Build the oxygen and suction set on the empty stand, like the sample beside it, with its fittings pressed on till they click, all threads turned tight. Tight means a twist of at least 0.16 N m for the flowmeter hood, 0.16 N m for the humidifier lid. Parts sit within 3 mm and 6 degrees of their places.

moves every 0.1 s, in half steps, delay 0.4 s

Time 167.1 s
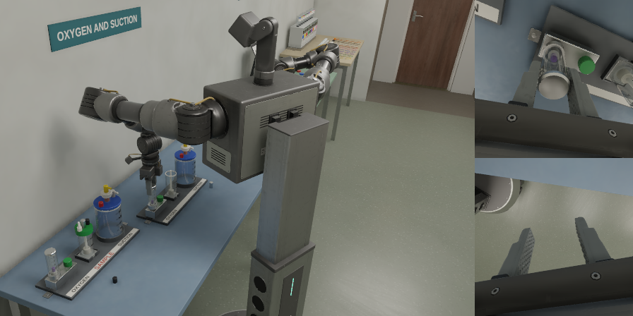C528 R549699694500600500501500600052e605610704 L425735613500600500532500595033e390629578

L500500498500618500500
L500500498500620500500
L500500498500618500500e498504496
L500500498500618500500
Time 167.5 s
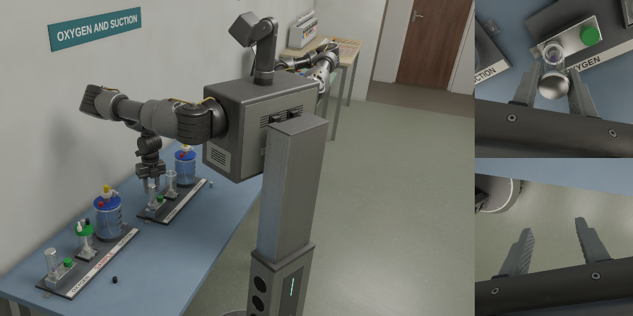C528 R549699694500600500501500600052e605610704 L425735613500600500592500538033e391628579

L500500498500620500500e498504496
L500500498500620500500e498504496
L498500498500620500500
L498500500500614500500
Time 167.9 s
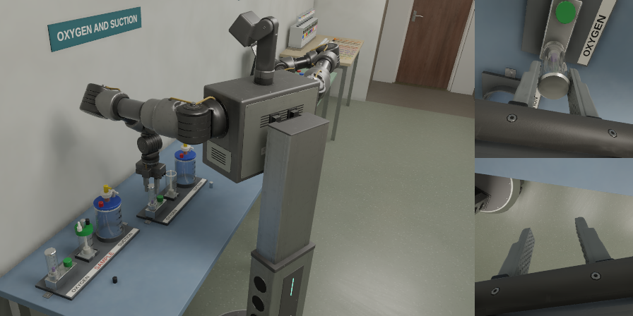C528 R549699694500600500501500600052e605610704 L425735613500600500590500457033e391629579

L498500500500592500500
L498500500500566500500
L498500500500536500500
hold
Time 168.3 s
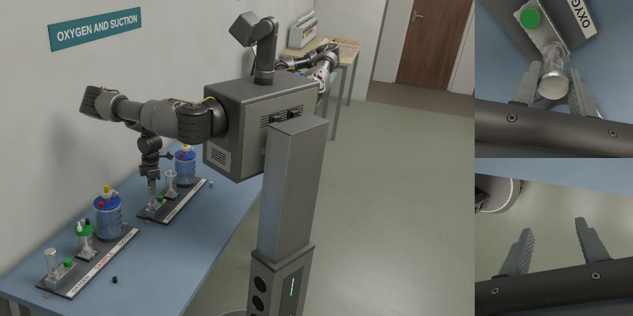C528 R549699694500600500501500600052e605610704 L425735613500600500528500404033e391629578

hold
L498500500500498500510
hold
hold
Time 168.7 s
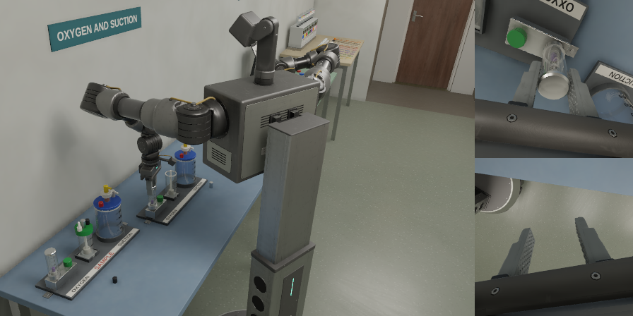C528 R549699694500600500501500600052e605610704 L425736613500600500479500402033e391627580

hold
hold
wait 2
L502500500500470500500
L502500500500422500500e498508496
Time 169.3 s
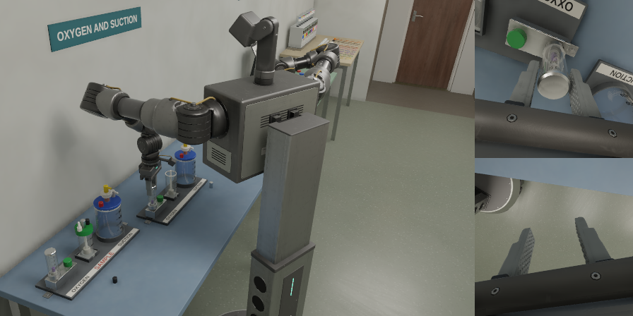C528 R549699694500600500501500600052e605610704 L425736613500600500478500402043e391627580

L500500500500386500500
L500500500500374500500
L500500498500372500500
L500500498500372500500
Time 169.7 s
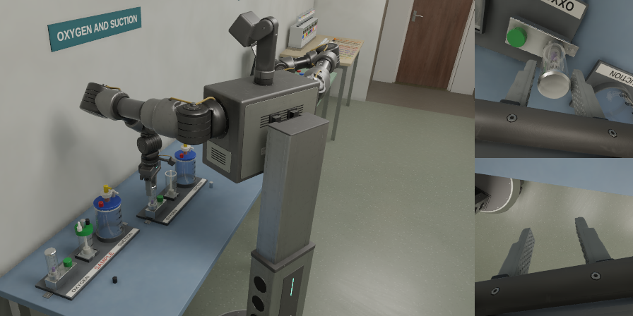C528 R549699694500600500501500600052e605610704 L425735613500600500485500401043e391628579

L500500500500372500500e495518488
L500500500500372500500
L500500500500374500500
L500500500500374500500e500516494
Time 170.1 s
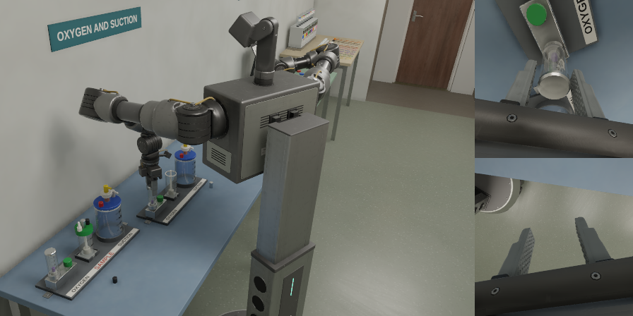C528 R549699694500600500501500600052e605610704 L425736613500600500563500422043e390631577

L500500500500372500500
L500500500500372500500
L500500500500374500500
L500500498500374500500
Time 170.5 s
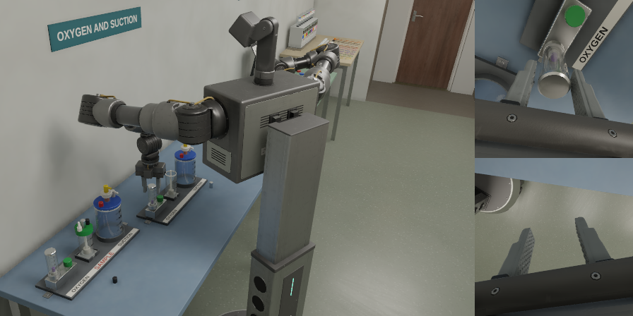C528 R549699694500600500501500600052e605610704 L425735613500600500600500500043e389635574

L500500500500374500500e502512498
L500500500498374500500
L500498502500374500500e500496502
L500500500500374500500e500496502
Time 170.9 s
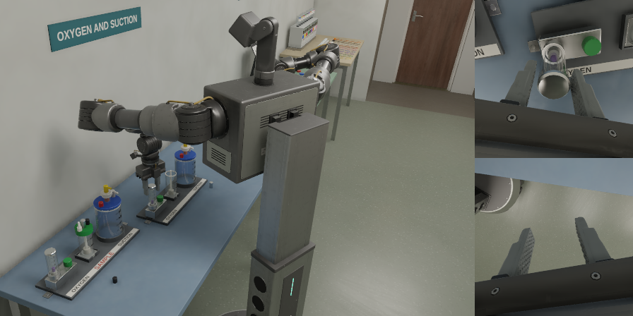C528 R549699694500600500501500600052e605610704 L425736613500600500562500579043e389639572

L500500500500374500500
L502500500500372500500e500502500
L500500498500390500500e500492504
L500500498500416500481
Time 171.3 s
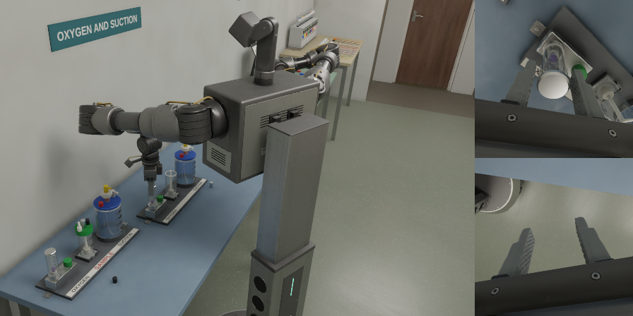C528 R549699694500600500501500600052e605610704 L425735613500600500478500598043e389641572

L500500500500450498500
hold
L500500500500496500500
hold
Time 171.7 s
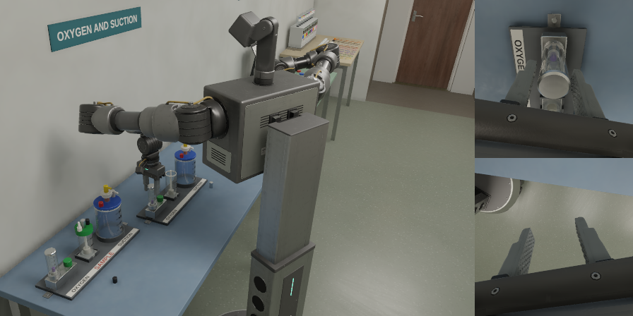C528 R549698694500600500501500600052e605610704 L425736613500600500412500547043e389641572

L500500500500530500500
L500500500500578500500e501482508
L500500500500614500500
L500500500500626500500
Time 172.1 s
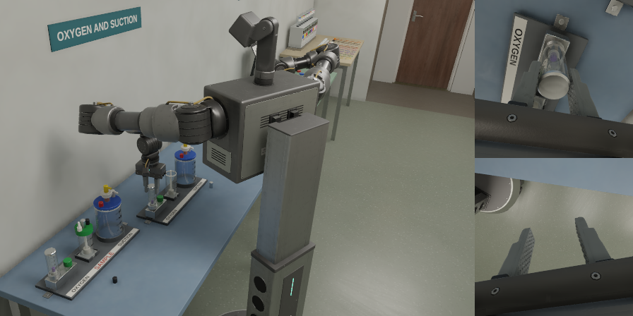C528 R549699694500600500501500600052e605610704 L425736613500600500404500526033e389641572

L500500500500626500500
L500500500500628500500
L500500500500628500500e503478512
L500500500502628500500
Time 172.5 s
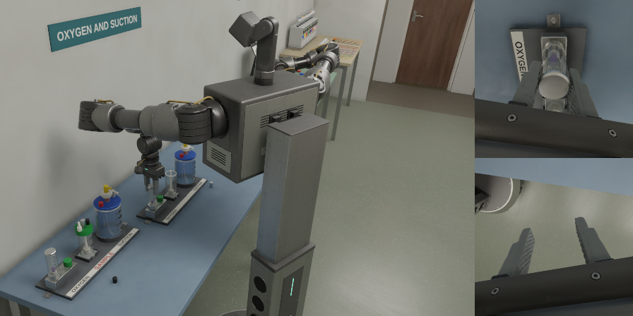C528 R549698694500600500501500600052e605610704 L425736613500600500425500567033e389639573

L500500500502628500500
L500500500502626500500e505480512
L500500500502626500500
L500500500502626500500
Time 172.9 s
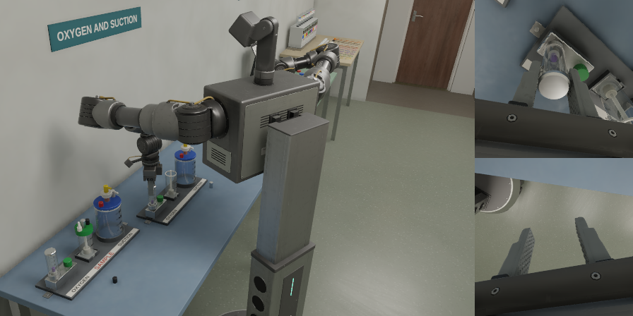C528 R549699694500600500501500600052e605610704 L425736613500600500504500600033e389636575

L500500500502626500500
L500500500502626500500e502492504
L500500500500626500500e500494502
L500500500500626500500
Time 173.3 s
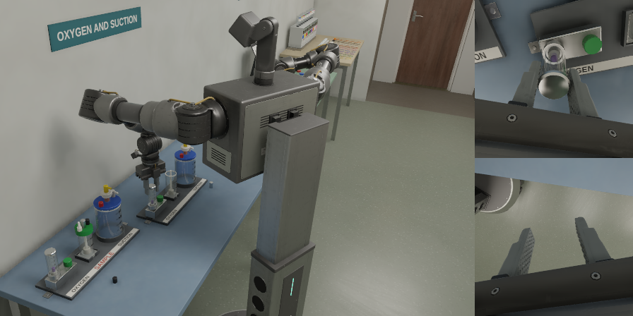C528 R549699694500600500501500600052e605610704 L425736613500600500581500559033e390631577

L500500500500626500500e498504496
L500500500500628500500
L500500500500628500500e498498498
L500500500500628500500e498504496
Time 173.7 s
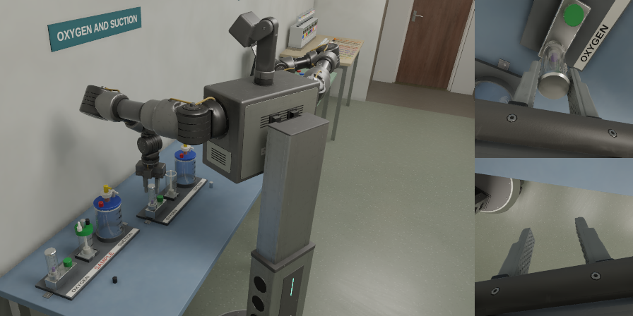C528 R549699694500600500501500600052e605610704 L425736613500600500597500474033e391629579

L500500500500608500500
L500500500500584500500
L500500500500552500500
hold
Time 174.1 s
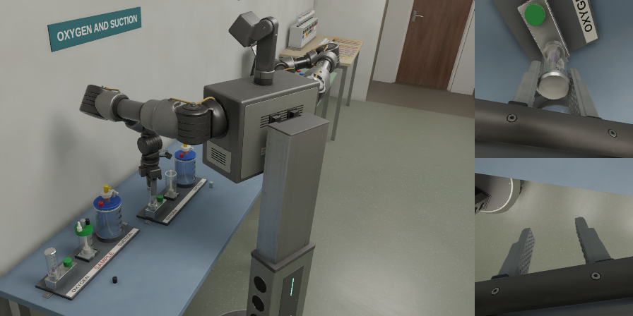C528 R549699694500600500501500600052e605610704 L425736613500600500540500409033e391629579

hold
L500500500500500500510
hold
hold
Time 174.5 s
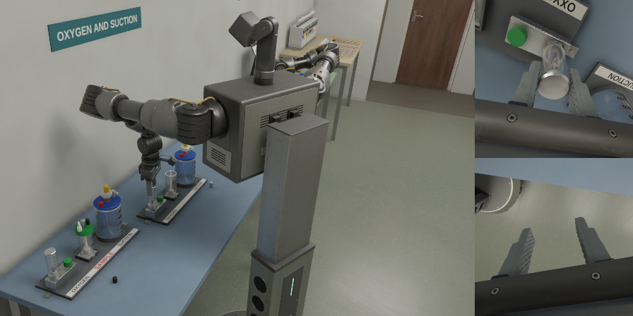C528 R549699694500600500501500600052e605610704 L425736613500600500481500402033e391629579

hold
hold
L500500500500468500500
L500500498500422498500
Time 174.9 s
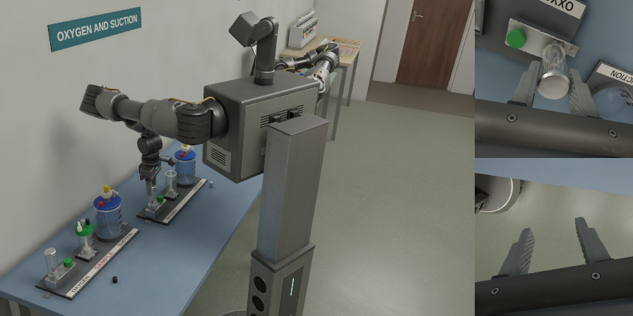C528 R549699694500600500501500600052e605610704 L425736613500600500479500402042e391629579

L500500498500386498500
L500500498500376500500
L500500500500374500500e497516492
L500500500500372500500
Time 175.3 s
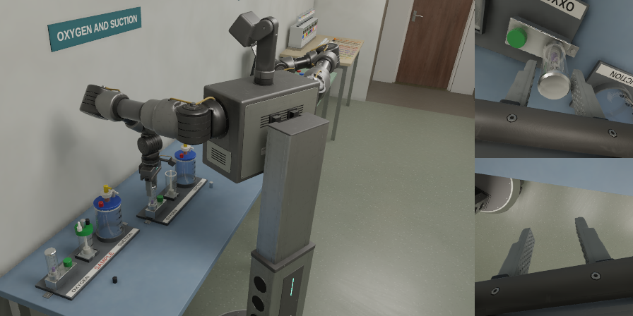C528 R549699694500600500501500600052e605610704 L425736613500600500486500401043e391629579

L500500500500374500500
L500500498500374500500
L500500500500374500500
L500500500500374500500e500516494
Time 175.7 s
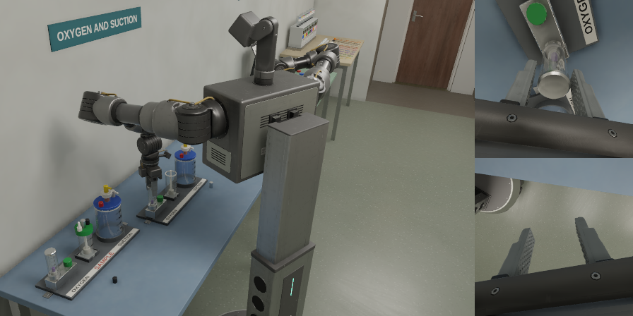C528 R549699694500600500501500600052e605610704 L425736613500600500564500423043e390633576

L500500500500374500500
L500500500500372500500
L500500500500372500500
L500500500500372500500e500514494
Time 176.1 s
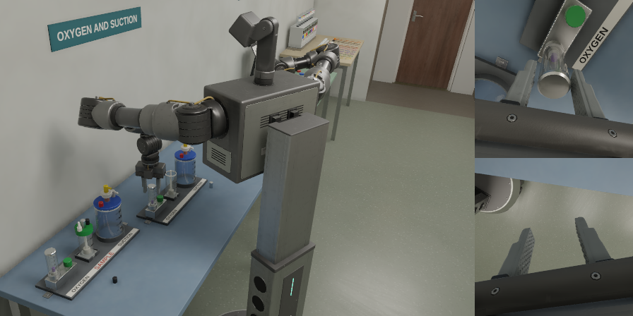C528 R549699694500600500501500600052e605610704 L425736613500600500600500501043e389637573

L500500500500372500500e502504502
L500500500500372500500e500492504
L502500500500374498500
L502498500500372498500e500504498
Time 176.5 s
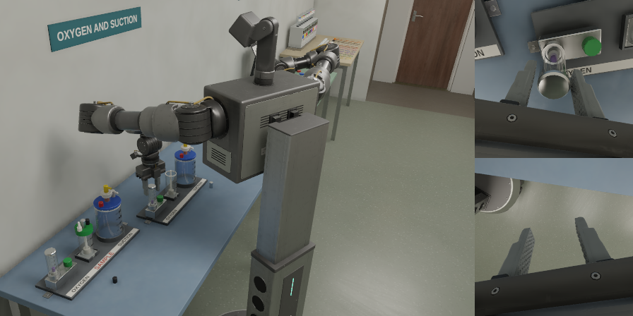C528 R549699694500600500501500600052e605610704 L425736613500600500562500578043e389641572

L500500498500372500500e500494504
L498500498498374500500
L500500500500390500500
L500500500500416500481e500508496
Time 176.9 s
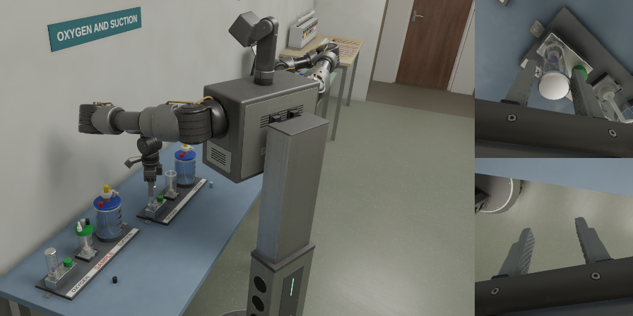C528 R549699694500600500501500600052e605610704 L425736613500600500479500598043e389641572

L500500500500450500500
hold
L502500500500494500500
L500500500500500500500
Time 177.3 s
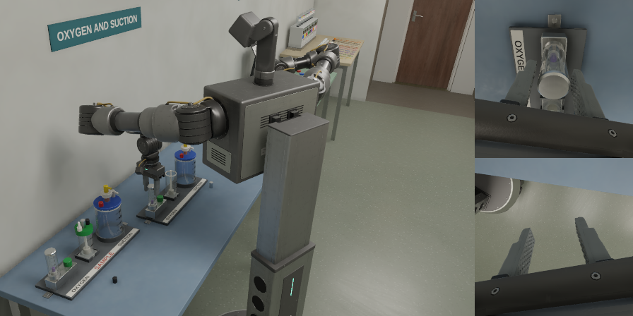C528 R549699694500600500501500600052e605610704 L425736613500600500412500547043e389642571

L500500500500532500500
L500500500500580500500
L500500500500614500500
L500500500500624500500e501478510
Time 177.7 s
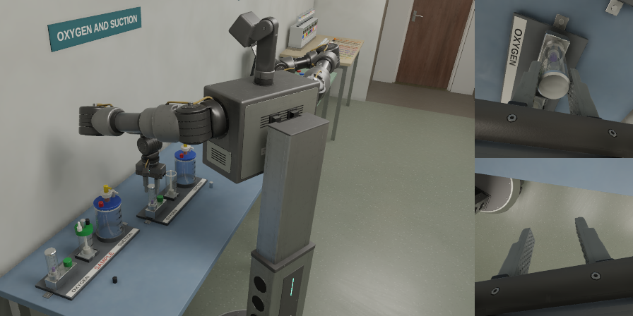C528 R549699694500600500501500600052e605610704 L425736613500600500404500526033e389642571

L500500500500628500500
L500500500500628500500
L500500500500626500500
L500500500500626500500e501480508
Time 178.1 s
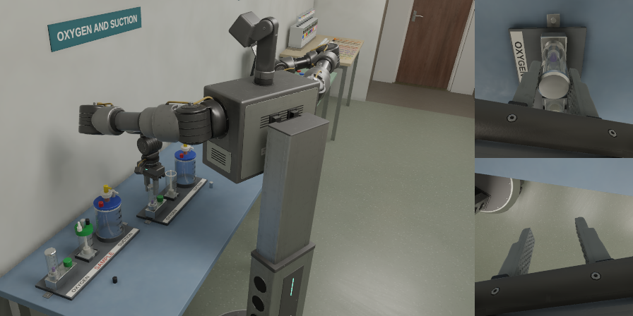C528 R549699694500600500501500600052e605610704 L425736613500600500425500566033e389641572

L500500500500628500500
L500500500500626500500
L500500500500628500500e505478514
L500500500500626500500
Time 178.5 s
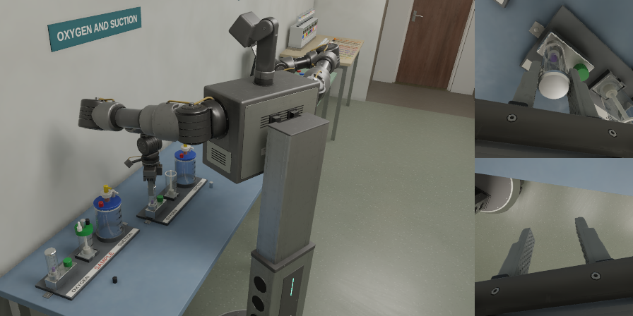C528 R549699694500600500501500600052e605610704 L425736613500600500505500600033e389637574

L500500500500626500500
L500500500502626500500
L500500500502628500500e507478514
L500500500500626500500e502490506
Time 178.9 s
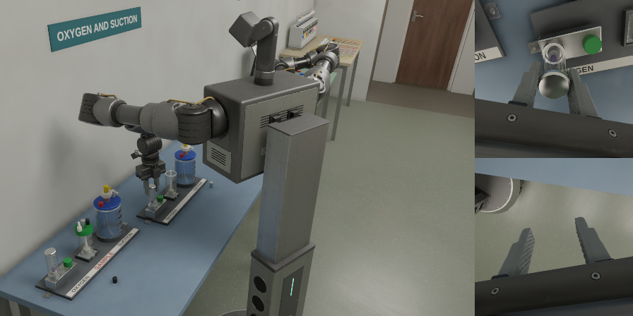C528 R549699694500600500501500600052e605610704 L425736613500600500581500559033e390633576

L500500500502626500500
L500500500502628500500e498506494
L500500500500628500500e498506496
L500500500500626500500
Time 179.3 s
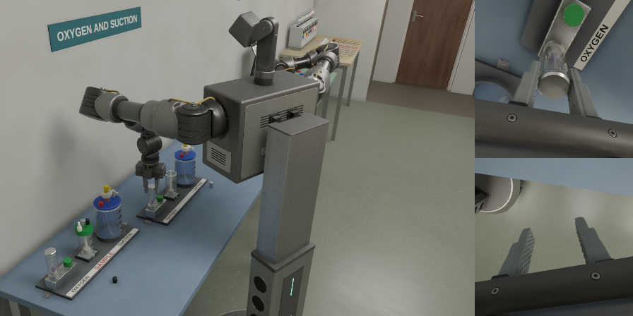C528 R549699694500600500501500600052e605610704 L425736613500600500597500474033e391629579

L500500500502610500500
L500500500500584500500
L500500500500550500500
L500500500500522500500
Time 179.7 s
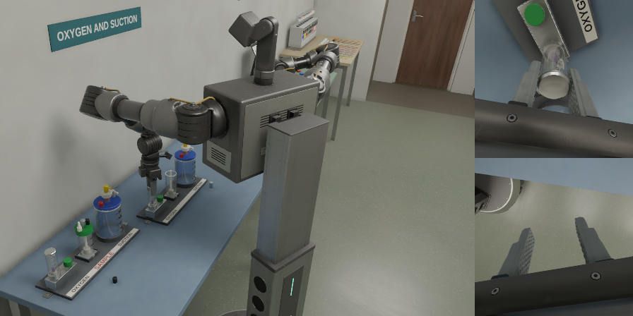C528 R549699694500600500501500600052e605610704 L425736613500600500540500409033e391630579

hold
hold
L500500500500500500510
hold
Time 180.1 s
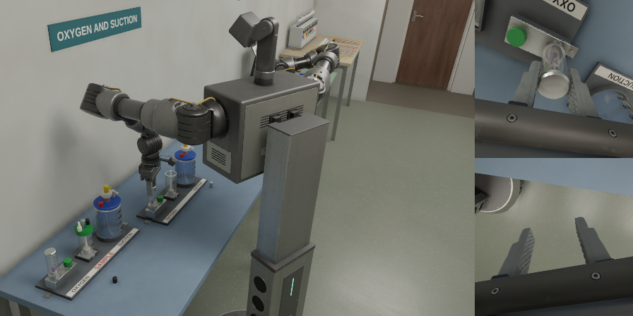C528 R549699694500600500501500600052e605610704 L425736613500600500481500402033e391628580

hold
hold
L500500500500488500500
L500500500500446500500
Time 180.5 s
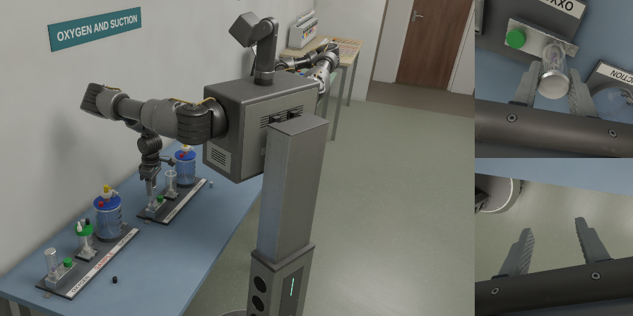C528 R549699694500600500501500600052e605610704 L425736613500600500478500402034e391628580

L500500498500402500500
L500500498500378500500e493518486
L500500500500374500500
L500500500500374500500
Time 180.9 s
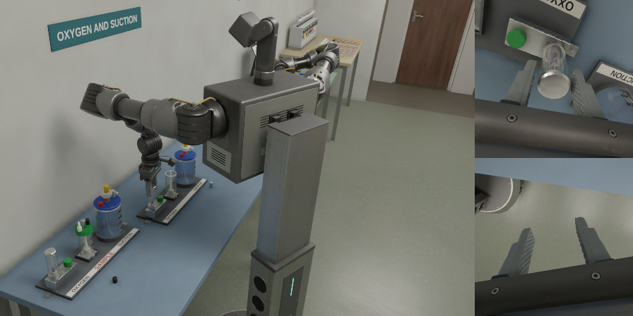C528 R549699694500600500501500600052e605610704 L425736613500600500481500402043e391628580

L500500500500376500500
L500500500500374500500e495516488
L500500500500372500500
L500500500500372500500
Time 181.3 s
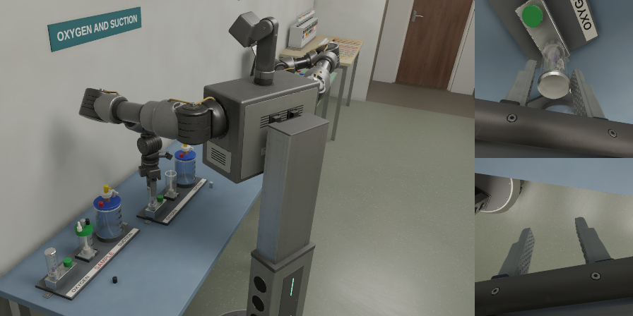C528 R549699694500600500501500600052e605610704 L425736613500600500555500416043e390632577

L500500498500374500500
L500500500500372500500e500514494
L500500500500372500500
L500498500500374500500
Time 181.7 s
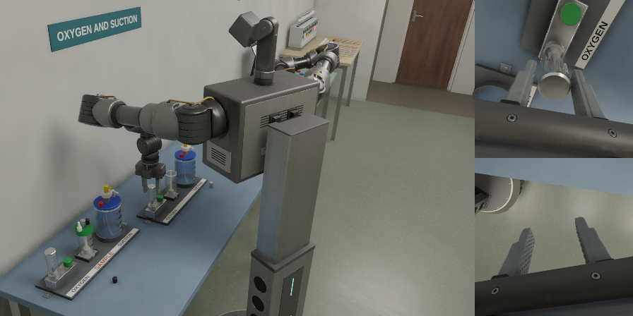C528 R549699694500600500501500600052e605610704 L425736613501600500599499490043e389636575

L500500498500374500500
L500500500500374500500
L500500500498376500500e502498506
L500500500498374500500e503490510
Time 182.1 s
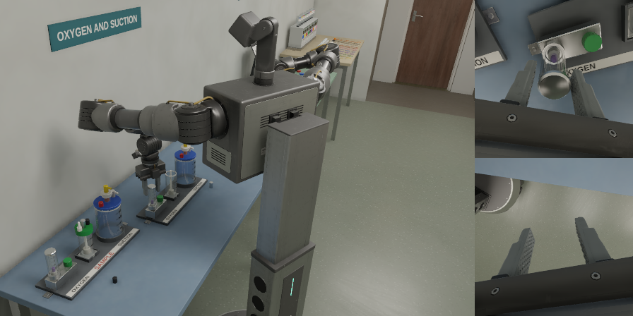C528 R549699694500600500501500600052e605610704 L425736613501600500571499571043e389639573

L500500502500374500500
L502500500500372500500e500504498
L500500498500378500500e500492504
L500498500500404500500
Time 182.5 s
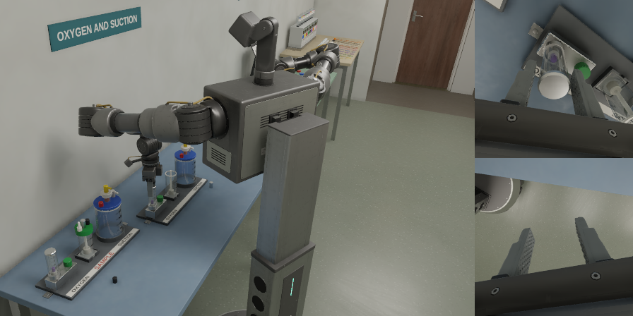C528 R549699694500600500501500600052e605610704 L425736613500600500490500599043e389642571

L500500500500432500481
L500500500500466500500
hold
L500500498500498500500
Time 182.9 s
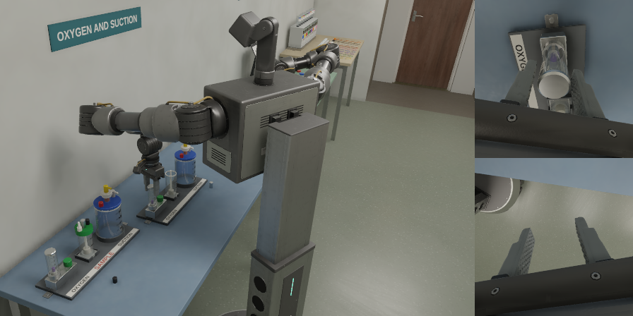C528 R549699694500600500501500600052e605610704 L425736613500600500417500556043e389641572

hold
hold
L500500498500512500500
L500500498500554500500
